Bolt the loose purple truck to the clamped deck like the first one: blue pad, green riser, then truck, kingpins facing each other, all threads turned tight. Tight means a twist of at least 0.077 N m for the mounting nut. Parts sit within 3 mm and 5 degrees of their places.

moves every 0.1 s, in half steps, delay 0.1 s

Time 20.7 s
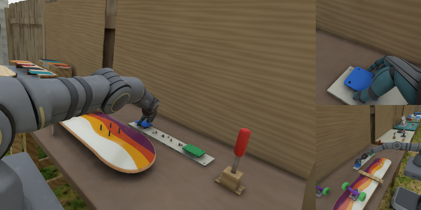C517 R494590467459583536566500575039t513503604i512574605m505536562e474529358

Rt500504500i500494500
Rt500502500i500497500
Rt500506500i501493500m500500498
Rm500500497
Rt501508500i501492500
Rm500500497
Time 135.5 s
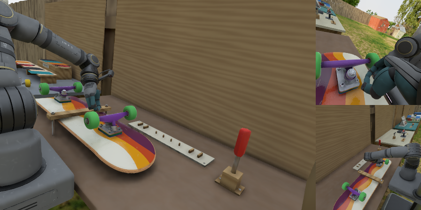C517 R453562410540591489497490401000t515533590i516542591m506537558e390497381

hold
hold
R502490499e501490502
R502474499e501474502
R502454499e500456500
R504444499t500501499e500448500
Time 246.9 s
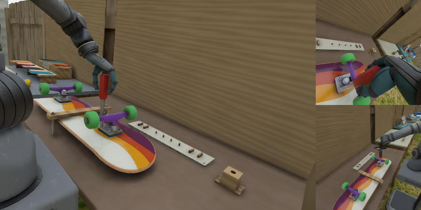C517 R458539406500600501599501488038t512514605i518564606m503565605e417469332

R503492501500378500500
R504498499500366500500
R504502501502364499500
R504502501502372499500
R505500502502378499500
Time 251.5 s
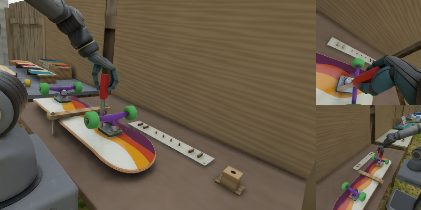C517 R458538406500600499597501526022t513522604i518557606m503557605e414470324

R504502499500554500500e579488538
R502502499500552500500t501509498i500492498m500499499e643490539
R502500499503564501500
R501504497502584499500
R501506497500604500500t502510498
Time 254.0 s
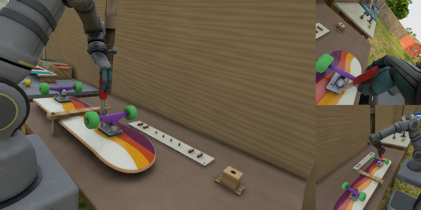C517 R458538406500600500556500417027t513519604i518559606m503559605e449475350

R504496499500366500500
R504492501500360500500t500497500
R503490501500358500500i499501499m500501500
R503494501499358498500
R503498501502358499500
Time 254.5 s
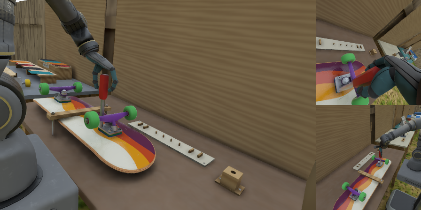C517 R458538406499600499600501495039t512514604i518565606m503565605e430467330

R503500501502362499500
R503502501502366499500
R503500501502374499500
R503500503502380499500
R503498503502384499500
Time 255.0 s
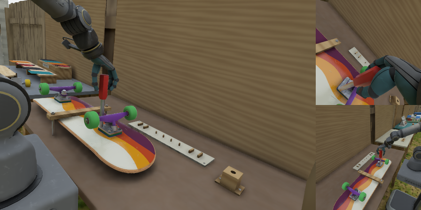C517 R457538406500600499558501581039t512513604i517566605m503565605e421469312

R505498502502384499500
R504498501500380500500
R504496501500372500500
R503498501502366499500
R502500499503360501500
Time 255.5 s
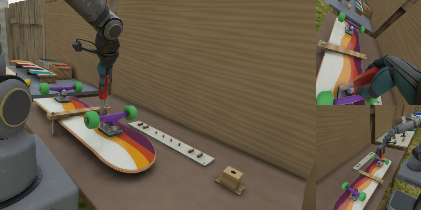C517 R457538406500600498475502597039t512513604i517566605m503565605e437468314

R502502499503358501500
R502502499503358501500
R502502499503358501500
R501500497501358502500
R501500497499390503500
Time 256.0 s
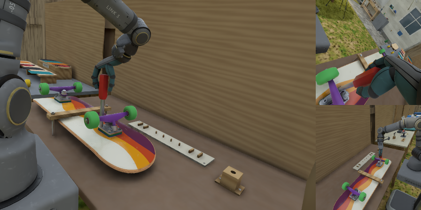C517 R457538406501600500404501529039t512513604i517566605m503565605e437470342

R501500497499436503500
hold
hold
hold
hold
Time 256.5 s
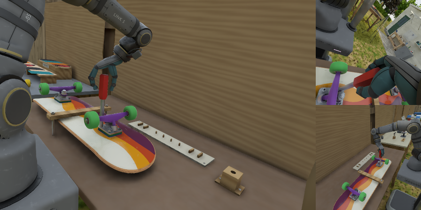C517 R457538406500600500402500480039t512513604i517566605m503565605e437474353

Rt500504500i500497500m500496500
R502500499500502500500t500505500i500491500m500495500
Rt500505500i500490500m500495500
R502500499500502500500t500504500i500496500m500495500
R502498499500502500500t500504500i500497500m500495500
R502498499499510498500t500499500i500501500m500501500
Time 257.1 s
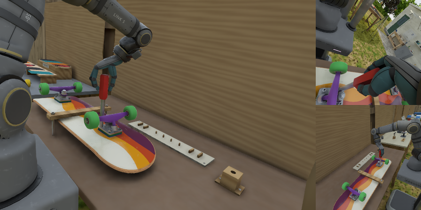C517 R457538406500600500402500481027t513519604i517557605m503558605e437474353

R502500499499548498500t501505499i500496499m500500499
R502500499500592500500t501512497i500493498m500498498
R502500499500626500500t501516496i500490497m500495498
R502498499501638502500t501514497i500491498m500496499
R501496502501642502500i500490497m500495499
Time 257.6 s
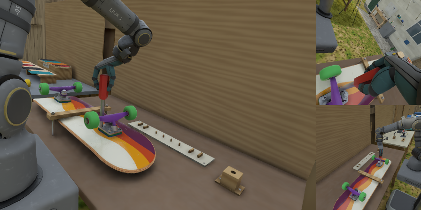C517 R458538406501600500406501533023t512521604i518556605m503558604e437470344

R503496501501642502500t502514497
R503496501500638500500
R503498501502634499500i499490498
R503498501502628499500
R503500501504622499500
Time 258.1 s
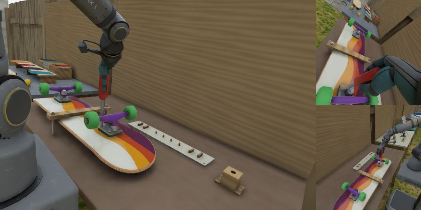C517 R458538406500600498479502598023t512521604i518556605m503557605e437468315

R505500502502616499500
R505500502502614499500
R503498501500616500500
R501498502500622500500
R501498502502630499500t503514496i499490497
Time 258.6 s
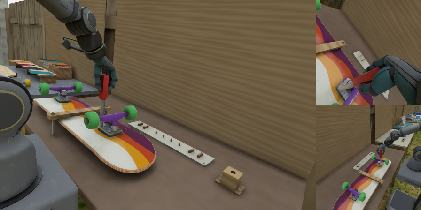C517 R458538406500600499560501580023t512521604i518556605m503557605e423469311

R503496501502638499500
R502498499502642499500
R502500499502642499500
R502500499501642497500e638508617
R502500499501642497500
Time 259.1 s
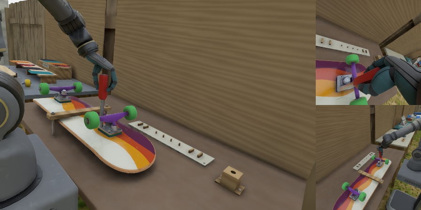C517 R458538406499600500600501492023t513521604i518556605m503557605e427467328

R500500500499642498500
R500500500497634499500
R500500500497596499500
R501500497497552499500
hold
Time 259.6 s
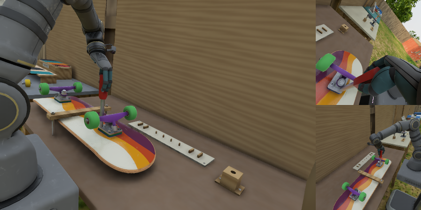C517 R458538406500600500555500416023t513521604i518556605m503557605e448474350

hold
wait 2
R502498499500498500500t501507499i500495499m500498500
R502498499500496500500t500500501i500499500m500499500
R502498499500486500500t500499500i500501500m500501500
R502500499500470500500t500499500i500502500m500502500
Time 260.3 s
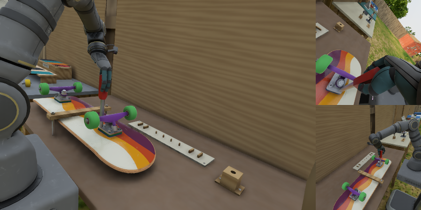C517 R458538406500600500552500415024t512520605i518556605m503557605e449475351

R501500497501430502500t500499500i500502500m500503500
R503500497501390502500t500498500i500503500m500503500
R503496497500362500500t500495500i500507500m500505500
R504494499499352498500m500505500
R503494501499350498500
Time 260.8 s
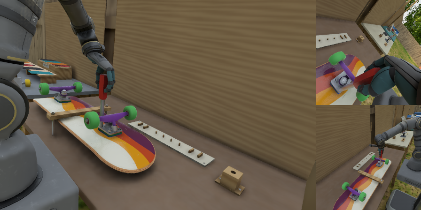C517 R458538406499600501589501455032t512517605i518561606m503561605e440469340

R501494502500350500500
R503496503502352499500
R503498503502354499500m501500500
R505500502504362499500
R503502501502370499500
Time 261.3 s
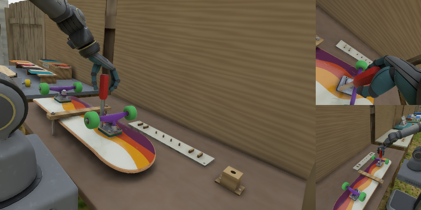C517 R458538406499600499581501558039t512514605i518565606m503565605e419469316

R503500501502376499500
R503498503502378499500
R503496503500374500500
R503496503500370500500
R503498501500362500500
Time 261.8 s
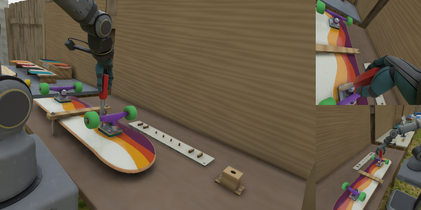C517 R457538406500600499502501600039t512514605i518565606m504565605e434468310

R504500499503354501500
R504502499504350501500
R504502499504348501500
R502502499503348501500
R502502499499356503500
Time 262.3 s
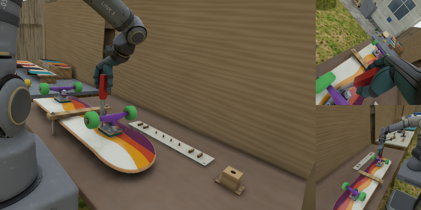C517 R458538406501600500414501551039t512514605i518565606m504565605e437468335

R502500499499398503500
R501500497499446503500
hold
hold
hold
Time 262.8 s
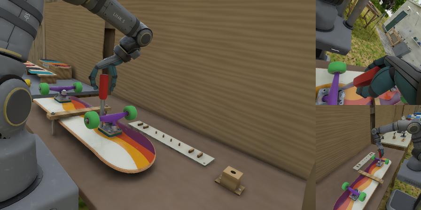C517 R457538406500600500401500486039t512514605i518565606m504565605e437474352

hold
R502500499500496500500t500506500i500494500m500495500
R502500499500492500500
R502500499500486500500t500506500i500494500m500495500
R502500499500486500500t500505500i500494500m500495500
R502500499500484500500t500502500i500498500m500498500
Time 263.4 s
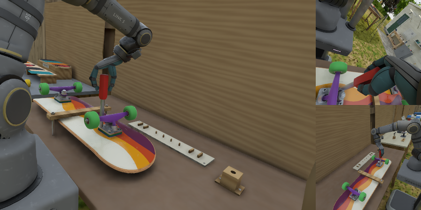C517 R458538406500600500402500481027t512519605i518559606m504560605e437474353

R502500499500494500500t501506499i500495499
R502500499500538500500t501513497i500492498m500497499
R502500499500588500500t501517495i499490497m500495498
R501500497500626500500i499490497
R502498499500640500500t502516495i499488496m500493498
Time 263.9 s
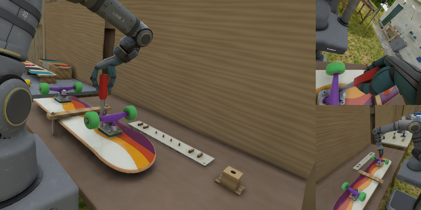C517 R457538406501600500400501505023t512522604i518557605m504558605e437473350

R503496501501644502500
R503496501501644502500
R503496501501642502500i500489497m500495498
R503496501502640499500
R503498501502632499500
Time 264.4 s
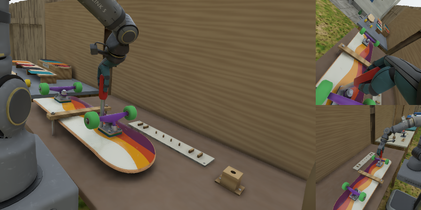C517 R458538406500600498455501589022t512522604i518556605m503557605e438467322

R503498501504626499500
R503500501504620499500
R505498502502618499500
R503498503500618500500
R503496501500622500500e442502541
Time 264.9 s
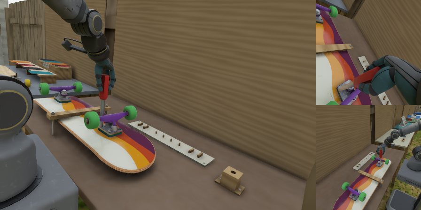C517 R458538406500600500543500591022t512522604i519556605m503557605e427469310

R501496502502630499500
R503496501502638499500
R503498501501644497500
R502498499501646497500
R502500499501646497500
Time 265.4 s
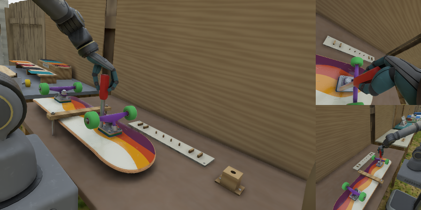C517 R458538406499600499599501515022t512522604i519556605m503557605e422468323

R502500499502646499500
R500500500502646499500
R500498500499638498500
R500498500497598499500
Rt504516496i498488497
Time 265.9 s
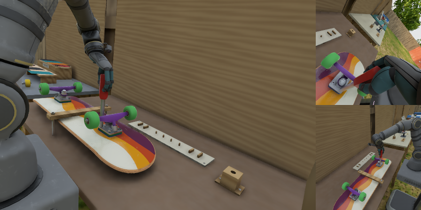C517 R458538406500600501562501422022t512522604i519556605m503557604e447473347

R499500498498516501500
hold
hold
hold
Rt501508498i500494498m500498499
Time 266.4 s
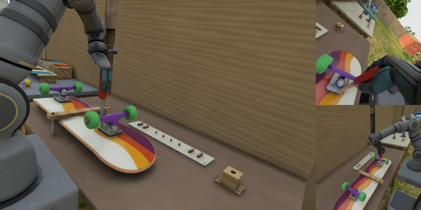C517 R458538406500600500551500414022t513522604i518557606m503557604e449475351

R502498499500496500500t499500500i500499500m500500501
R501498497500482500500t500499500i500501500m500501500
R501498497500462500500t500499500i500502500m500502500
R503500497500424500500t500498500i500502500m500502500
R503500497500388500500t500498500i500503500m500503500
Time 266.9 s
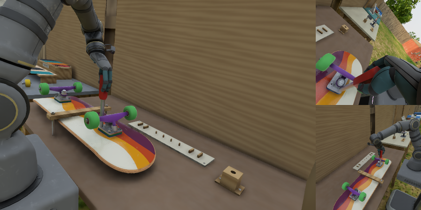C517 R458538406500600500562500422026t513520605i518559606m503559605e448474350

R504496499500362500500t500494500i500507500m500507500
R504492499500352500500i500506500m500505500
R504492501500350500500i500503499
R503494501500350500500
R503498503502352499500
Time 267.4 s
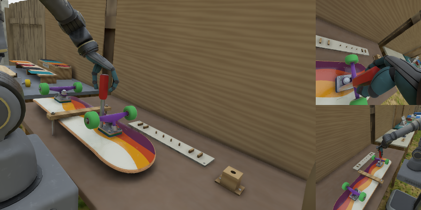C517 R458538406499600499599501511038t513514605i518565605m503565605e428467328

R503500503504354499500
R503502503504362499500
R503500503504370499500
R503500501502376499500
R504498501500378500500
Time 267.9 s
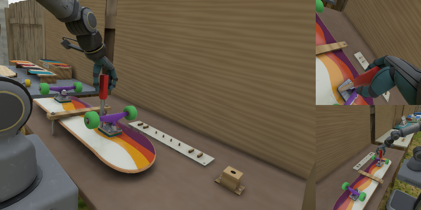C517 R457538406499600500542500591038t513514605i518565605m503565605e423469311

R503496501500374500500
R503496503502368499500
R503498501502360499500
R504500501502354499500
R504502499503350501500
